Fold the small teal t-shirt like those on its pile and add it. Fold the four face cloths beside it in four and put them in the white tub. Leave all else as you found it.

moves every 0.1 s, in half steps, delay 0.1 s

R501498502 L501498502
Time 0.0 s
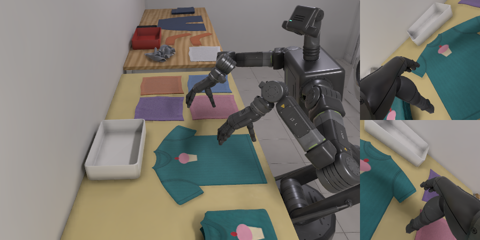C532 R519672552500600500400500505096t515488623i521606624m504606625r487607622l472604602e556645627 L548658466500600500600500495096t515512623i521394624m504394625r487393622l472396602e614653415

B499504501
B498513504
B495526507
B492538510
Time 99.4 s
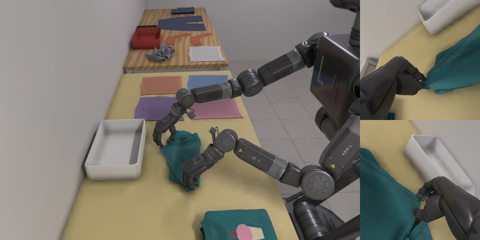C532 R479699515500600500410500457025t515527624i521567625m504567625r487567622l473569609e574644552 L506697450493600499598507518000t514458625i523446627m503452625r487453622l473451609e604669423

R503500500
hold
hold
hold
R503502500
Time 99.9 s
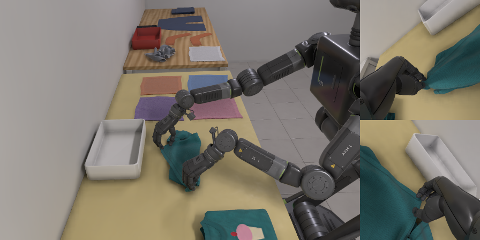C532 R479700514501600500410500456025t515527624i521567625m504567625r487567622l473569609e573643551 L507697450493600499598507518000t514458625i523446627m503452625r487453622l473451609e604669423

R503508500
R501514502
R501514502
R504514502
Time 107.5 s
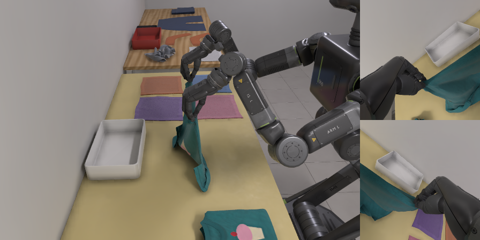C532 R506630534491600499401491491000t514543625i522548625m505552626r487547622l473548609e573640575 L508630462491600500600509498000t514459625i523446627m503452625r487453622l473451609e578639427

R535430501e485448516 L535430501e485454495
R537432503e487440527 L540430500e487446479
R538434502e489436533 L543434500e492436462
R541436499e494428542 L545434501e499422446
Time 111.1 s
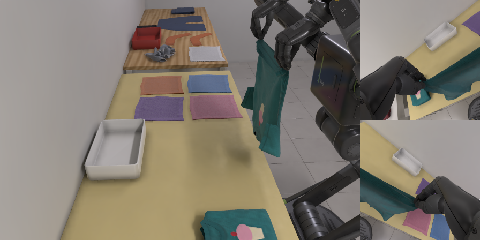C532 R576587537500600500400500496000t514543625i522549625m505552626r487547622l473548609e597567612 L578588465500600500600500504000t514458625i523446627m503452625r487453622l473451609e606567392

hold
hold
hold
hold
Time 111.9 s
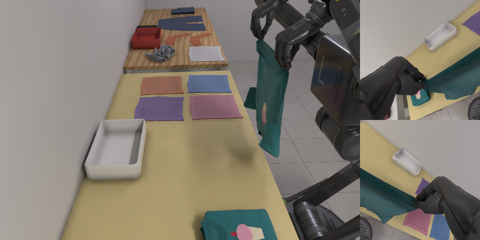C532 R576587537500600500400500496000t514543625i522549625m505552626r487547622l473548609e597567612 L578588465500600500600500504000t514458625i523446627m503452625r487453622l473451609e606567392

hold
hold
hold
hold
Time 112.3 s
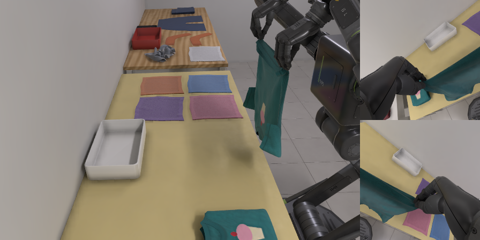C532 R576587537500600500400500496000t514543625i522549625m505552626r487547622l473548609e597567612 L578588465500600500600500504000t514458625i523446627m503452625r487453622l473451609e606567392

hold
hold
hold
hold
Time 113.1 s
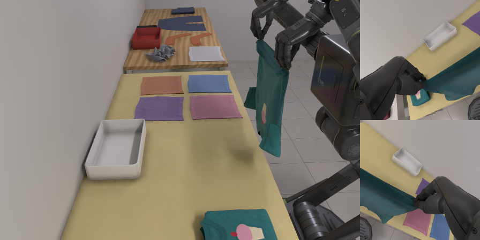C532 R576587537500600500400500496000t514543625i522549625m505552626r487547622l473548609e597567612 L578588465500600500600500504000t514458625i523446627m503452625r487453622l473451609e606567392

hold
hold
hold
hold
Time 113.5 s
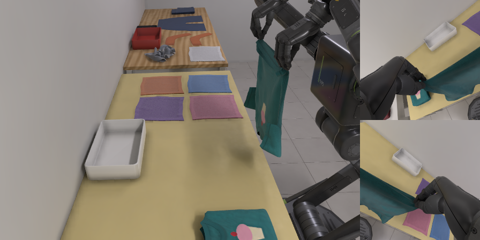C532 R576587537500600500400500496000t514543625i522549625m505552626r487547622l473548609e597567612 L578588465500600500600500504000t514458625i523446627m503452625r487453622l473451609e606567392

hold
hold
R501498489e505486493 L501498489e516498489
R501500473e508472485 L500500476e535500476
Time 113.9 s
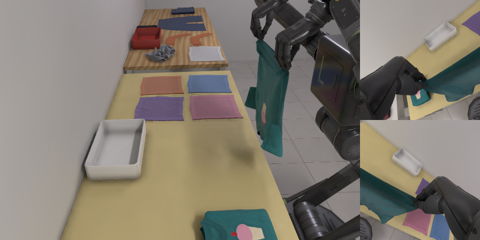C532 R576587537500600500400500496000t514543625i522549625m505552626r487547622l473548609e597567612 L578588465500600500600500504000t514458625i523446627m503452625r487453622l473451609e606567392

R500502460e508462475 L500502460e545504467
R501506452e505462469 L501506452e546512461
R500510450500502500500e496468464 L500510450e541522462
R498516452e485478461 L498514452
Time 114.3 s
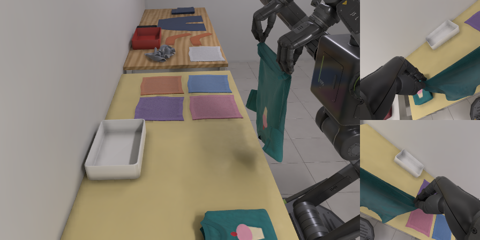C532 R576588530500600500400500496000t514543625i522549625m505552626r487547622l473548609e599561607 L578588458500600500600500504000t514458625i523446627m503452625r487453622l473451609e614568386

R497518453 L495516454
R496520456 L496518456
R495524457 L495524457
R493528458 L493526458
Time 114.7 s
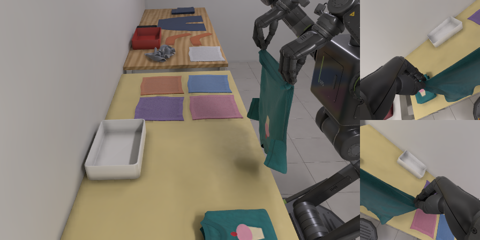C532 R575592520500600500400500497000t514543625i522549625m505552626r487547622l473548609e595557599 L578592448500600500600500504000t514458625i523446627m503452625r487453622l473451609e620575379

R490532464 L492532462
R488536471 L488536468
R484538482 L484538482
R481538493 L481538493
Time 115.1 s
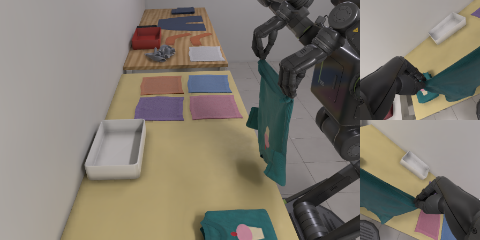C532 R574598512500600500400500497000t514543625i522549625m505552626r487547622l473548609e590557592 L576598440500600500600500504000t514458625i523446627m503452625r487453622l473451609e625583374

R474538501 L474538501
R471538503 L470536502
R469536503 L469534503
R469532503e490514501 L470532502
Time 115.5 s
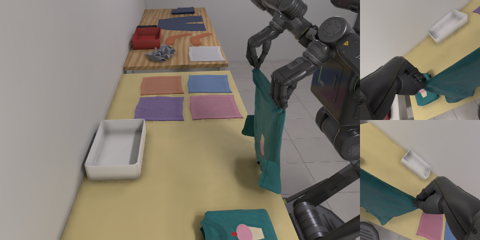C532 R569606511500600500400500497000t514543625i522549625m505552626r487547622l473548609e587560591 L572606439500600500600500504000t514458625i523446627m503452625r487453622l473451609e625587372

R473524502 L473524502
R481518503 L481518503
R491510502 L490510503
R498502504
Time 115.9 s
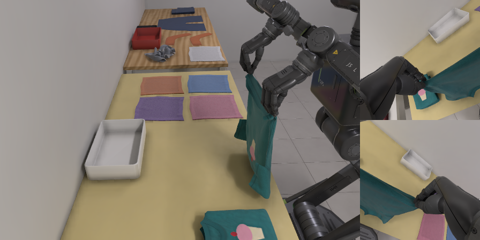C532 R563612511500600500400500497000t514543625i522549625m505552626r487547622l473548609e584563591 L566612439500600500600500504000t514458625i523446627m503452625r487453622l473451609e624589372

hold
hold
hold
R500498503
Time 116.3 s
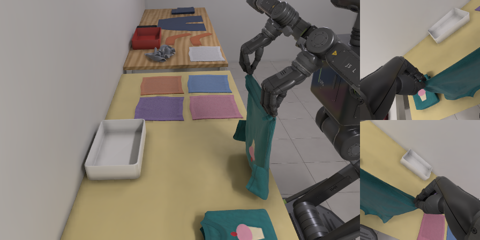C532 R563612511500600500400500497000t514543625i522549625m505552626r487547622l473548609e584564591 L565613439500600500600500504000t514458625i523446627m503452625r487453622l473451609e623589372

hold
R498498504 L501496504
hold
hold
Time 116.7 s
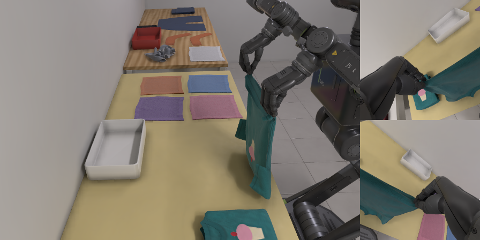C532 R563612511500600500400500497000t514543625i522549625m505552626r487547622l473548609e584564591 L566612439500600500600500504000t514458625i523446627m503452625r487453622l473451609e623589373

L500498503
hold
hold
hold
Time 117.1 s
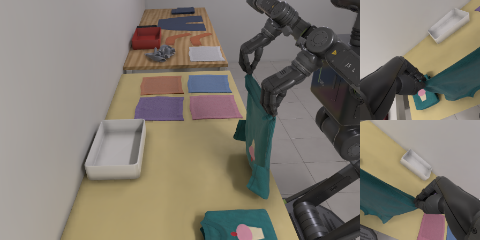C532 R563612511500600500400500497000t514543625i522549625m505552626r487547622l473548609e584564591 L565612439500600500600500504000t514458625i523446627m503452625r487453622l473451609e623589373

hold
hold
hold
hold
hold
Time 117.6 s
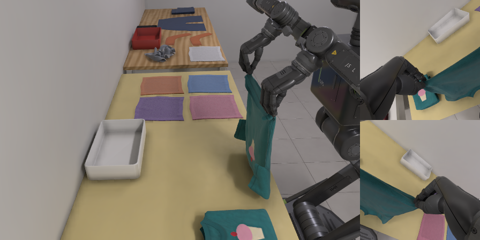C532 R563612511500600500400500497000t514543625i522549625m505552626r487547622l473548609e584564591 L565612439500600500600500504000t514458625i523446627m503452625r487453622l473451609e623589373

hold
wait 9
R498508507 L499506508
R496518514 L498516513
R494526521 L493526519
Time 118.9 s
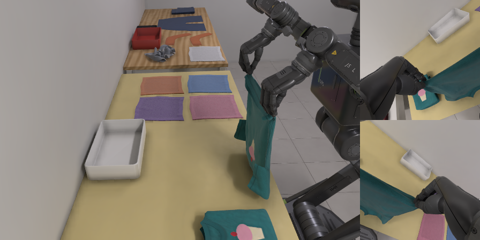C532 R563613511500600500400500497000t514543625i522549625m505552626r487547622l473548609e584564592 L565613439500600500600500504000t514458625i523446627m503452625r487453622l473451609e623589373

R491528526 L490528525
R489528530 L489526530499502498500
R489526533500498500500 L490524532e475490514
R489520536 L489518536
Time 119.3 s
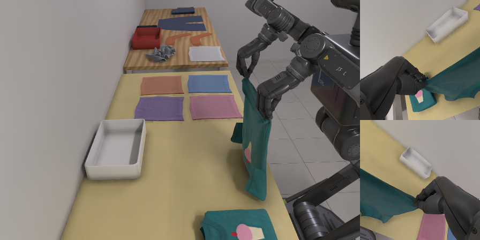C532 R561618515500600500400500497000t514543625i522549625m505552626r487547622l473548609e584568596 L563619444500600500600500504000t514458625i523446627m503452625r487453622l473451609e619589374

R488514539 L488514539
R488510542 L488512542
R487512543 L487510543
R487512543 L485510541
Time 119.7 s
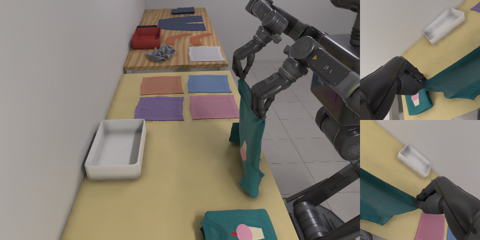C532 R558622522500600500400500496000t514543625i522549625m505552626r487547622l473548609e586573604 L561622450501600499600499503000t514458625i523446627m503452625r487453622l473451609e612587378

R484512543 L484512540
R483512538 L483514538
R482514537 L482514537
R480516535e519516528 L480514535
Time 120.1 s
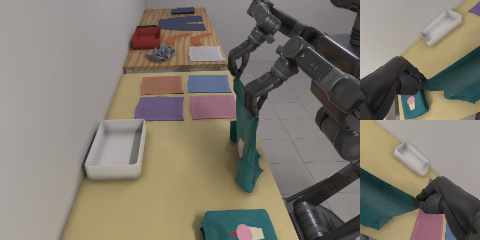C532 R555624530500600500400500496000t514543625i522549625m505552626r487547622l473548609e590578611 L558624458501600499600499503000t514458625i523446627m503452625r487453622l473451609e604585384

R480516535 L479514534
R482514531 L482514531
R482512528 L484512527e477496522
R486508520 L486510520e483498517
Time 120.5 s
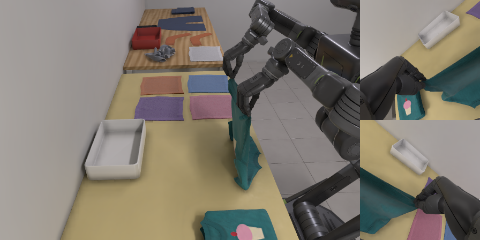C532 R551628537500600500400500496000t514543625i522549625m505552626r487547622l473548609e593581616 L554628465501600499600499503000t514458625i523446627m503452625r487453622l473451609e597585390

R490506513 L490506513e489496512
R495502507501502502500 L495504507
hold
hold
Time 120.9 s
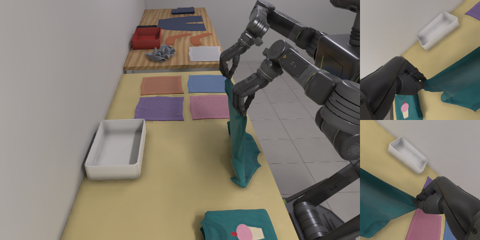C532 R548630541500600500400500496000t514543625i522549625m505552626r487547622l473548609e595583619 L550630469501600499600499503000t514458625i523446627m503452625r487453622l473451609e594585393

hold
hold
hold
hold
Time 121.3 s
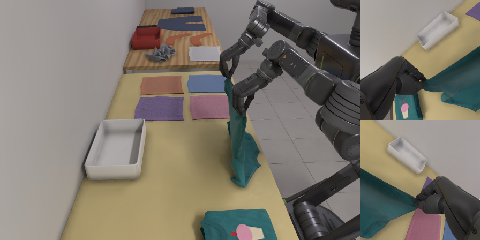C532 R548630541500600500400500497000t514543625i522549625m505552626r487547622l473548609e594583618 L550630469501600499600499503000t514458625i523446627m503452625r487453622l473451609e594585393

R505498496 L503498497
hold
hold
hold
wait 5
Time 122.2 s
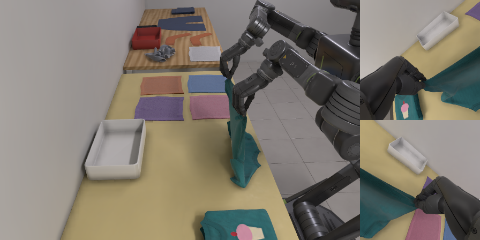C532 R548630541500600500400500496000t514543625i522549625m505552626r487547622l473548609e594583618 L551630469501600499600499503000t514458625i523446627m503452625r487453622l473451609e594585392

R492506499 L493506498501500502500
R480518498 L480516498
R467528499498500501500 L469528498
R460534500 L461534497500500503500
R455538499500500503500 L456538498
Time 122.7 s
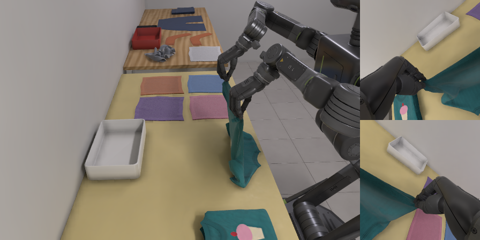C532 R544633540500600500400500497000t514543625i522549625m505552626r487547622l473548609e593585617 L547633468500600500600500503000t514458625i523446627m503452625r487453622l473451609e593587392

R453540498501500504500 L453540498500500503500
R453540498e482516489 L455542499501500504500
R455542499500500503500e483514486 L453542498
R455542499498500504500 L453542498501498504500
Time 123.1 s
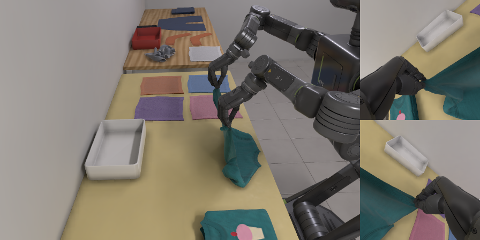C532 R535642540498600500400498496000t514543625i522549625m505552626r487547622l473548609e589589615 L537642468498600500600502503000t514458625i523446627m503452625r487453622l473451609e590592394

R455540499 L453538498
R453540498500500506500 L455540499500500506500e485518516
R453540498 L453542498
R455542499501500504500 L455542496500500506500
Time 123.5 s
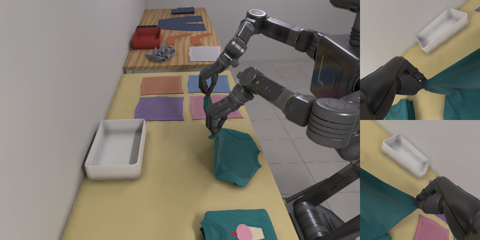C532 R525651540496600499400496496000t514543625i522549625m505552626r487547622l473548609e585593612 L527651468496600500600504504000t514458625i523446627m503452625r487453622l473451609e587597396

R455540499500500506500 L456540498
R456542498 L456540498501500504500
R455542499498500504500e481520477 L453542498501500504500
R453542498500500506500 L453542498
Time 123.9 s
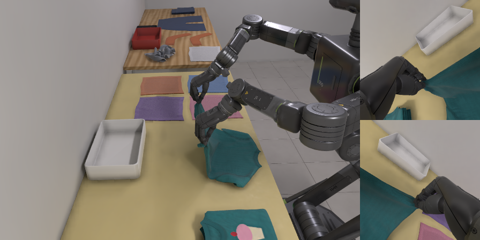C532 R515659539494600499400494496000t514543625i522549625m505552626r487547622l473548609e582599609 L518659467493600500600507504000t514458625i523446627m503452625r487453622l473451609e585602399

R453542498 L453542498500500506500
R456544498501500504500 L456544498
R455540499 L456542498500500506500
R455540499500500506500 L455540499500500506500
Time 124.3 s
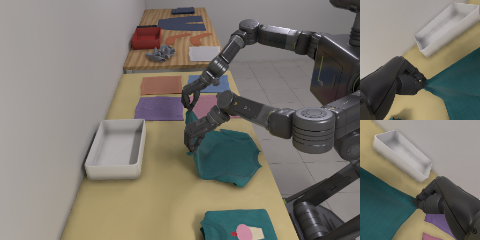C532 R505669539491600500400491496000t514543625i522549625m505552626r487547622l473548609e578603604 L508669467491600500600509504000t514458625i523446627m503452625r487453622l473451609e582607403

R456542498 L456542498500500506500e483522530
R456542498500502506500 L455542499500500506500
R453542498500502506500 L453542498
R455542499500500506500e483528465 L456542498501500504500
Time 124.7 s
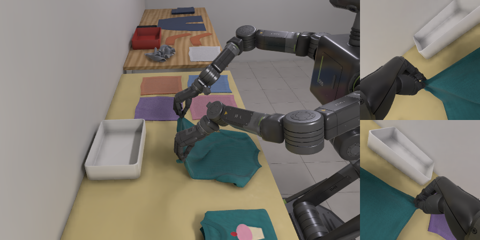C532 R495677539489599499401489496000t514543625i522549625m505552626r487547622l473548609e574609599 L498677467488599500599512504000t514458625i523446627m503452625r487453622l473451609e579612409

R455542499500500506500e484528463 L456540498501500507500
R456542498501500507500e485530461 L456542498
R456542498500500506500 L456542498500500506500
R456542498500500506500 L455544499500500506500
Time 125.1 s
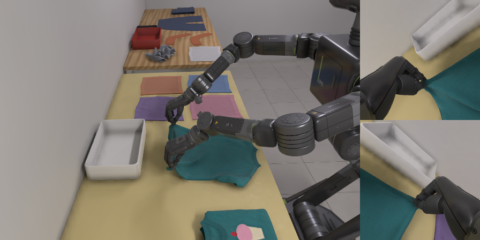C532 R486687538485599499401485496000t514543625i522549625m505552626r487547622l473548609e571615591 L489686466485599500599515504000t514458625i523446627m503452625r487453622l473451609e576618415

R456542498 L456542498
R462538498 L461538497
R465532499500500503500 L466532497
R473526499 L473526499
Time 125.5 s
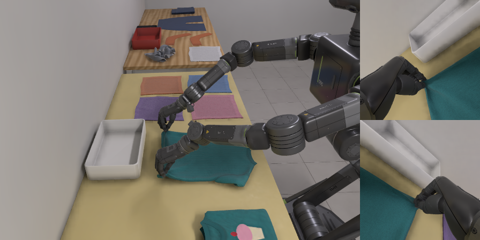C532 R477696538484599499401484496000t514543625i522549625m505552626r487547622l473548609e569622582 L479695466483599500599517504000t514458625i523446627m503452625r487453622l473451609e574625425

R482518500 L482518500
R490508501 L492508499
hold
hold
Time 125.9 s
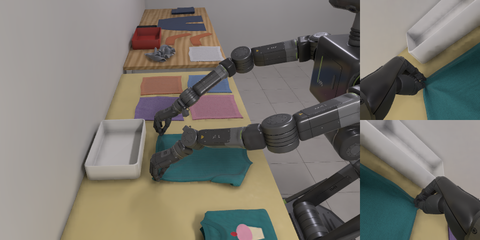C532 R472700538483599499402483496000t514543625i522549625m505552626r487547622l473548609e568626575 L475700466483599500598517504000t514458625i523446627m503452625r487453622l473451609e573629432

L503498500
hold
hold
hold
R506496500 L506496500
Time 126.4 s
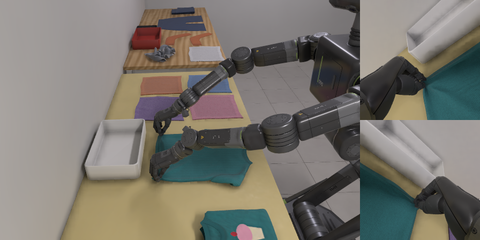C532 R472700538483598499402483496000t514543625i522549625m505552626r487547622l473548609e568626575 L475700466483599500598517504000t514458625i523446627m503452625r487453622l473451609e573629432

R510496499 L508496501 B503500500
R514496501 L516496500 B506500500
R518498500 L518498500 B509500500
R524500500 L523500499e503490476 B511500500
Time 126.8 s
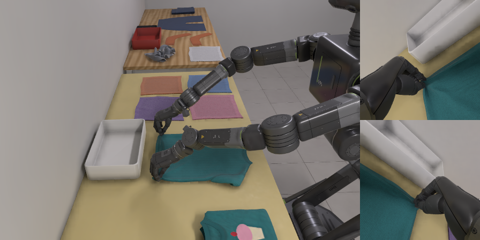C532 R472700538482598499402482496000t514543625i522549625m505552626r487547622l473548609e567626577 L475700466482598500598518504000t514458625i523446627m503452625r487453622l473451609e572629430

R530498501e504490526 L527498501 B513500500
R531498502 L533498501 B514500500
R534496500 L535498501 B515500500
R534498500 L534498500 B514500500
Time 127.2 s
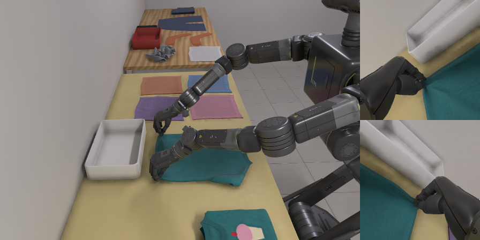C532 R472700538483598499402482496000t514543625i522549625m505552626r487547622l473548609e563624582 L475700466482598500598518504000t514458625i523446627m503452625r487453622l473451609e568627425

R533498501 L533498501 B514500500
R530498501 L530498501 B513500500
R525496502 L527496501 B511500500
R518498500 L520498499 B508500500
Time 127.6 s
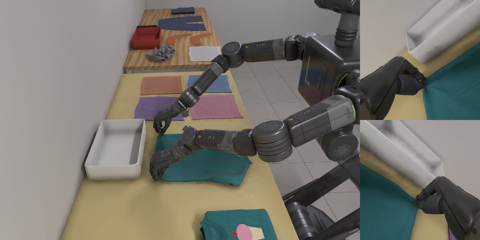C532 R472700538482598499402482496000t514543625i522549625m505552626r487547622l473548609e559624587 L475700466482598500598518504000t514458625i523446627m503452625r487453622l473451609e564627419

R514496501 L516496500 B505500500
R510496499
hold
hold
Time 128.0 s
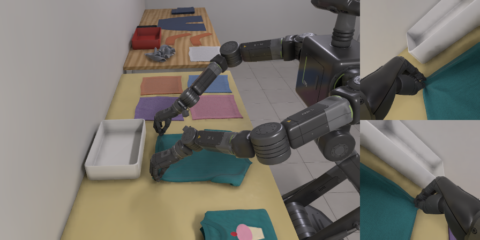C532 R472700538483598499402483496000t514543625i522549625m505552626r487547622l473548609e557624589 L475700466483598500598517504000t514458625i523446627m503452625r487453622l473451609e562627417

hold
hold
Rt506536481i497481491m500488494r500501500l499501500
Rt504520491i499495498m500497497r499508501l499505500
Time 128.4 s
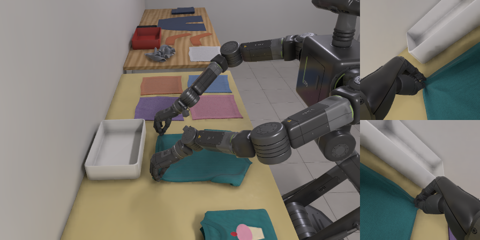C532 R472700538483598499402483496000t514543625i522549625m505552626r487547622l473548609e557624589 L475700466483598500598517504000t514458625i523446627m503452625r487453622l473451609e562627417

Rt501494499i500511501m500510499r500513501l498518501
Rt502485500i500518501m501516499r499522502l499521501
Rt501479500i499518500m501516499r501516500l500514500
Ri499514499m500510500r501509499l501506499
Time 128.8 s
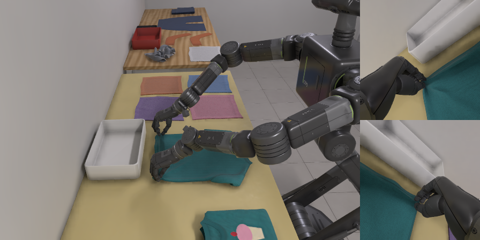C532 R472700538483598499402483496003t515540624i522556626m504560625r487560623l471563610e557624589 L475700466483598500598517504000t514458625i523446627m503452625r487453622l473451609e562627417

Rt500493500i499505499m500503500r501502498l501503499
hold
Ri500499500l501502500
Rt500501500
hold
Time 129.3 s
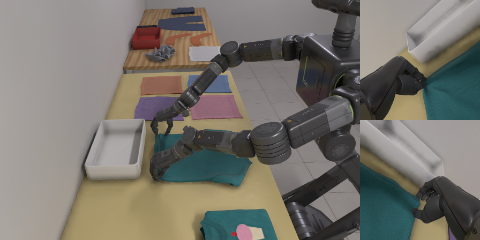C532 R472700538483598499402483496028t515525624i521568625m504569625r488569621l473571609e557624589 L475700466483598500598517504000t514458625i523446627m503452625r487453622l473451609e562627417

hold
R504474502500496500500
R508452503500492500500
R515440503500486500500
R524450498500480500500
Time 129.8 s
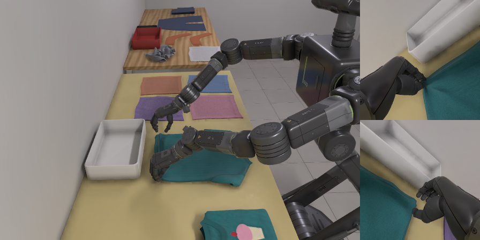C532 R473694538483598498402483492028t515525624i521568625m504569625r488569621l473571609e558621592 L475700466483599500598517504000t514458625i523446627m503452625r487453622l473451609e562627417

R534456494502472499500
R546464487502468499500e513462534
R560468481502466499500
R570472474500464497500
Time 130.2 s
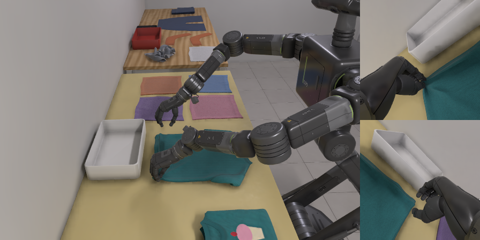C532 R480686536483599496405483473028t515525624i521568625m504569625r488569621l473571609e560614599 L475700466483599500598517504000t514458625i523446627m503452625r487453622l473451609e562627417

R581474468500464497500
R587476463500464497500
R590480460502466499500e515476521
R590482457500464497500
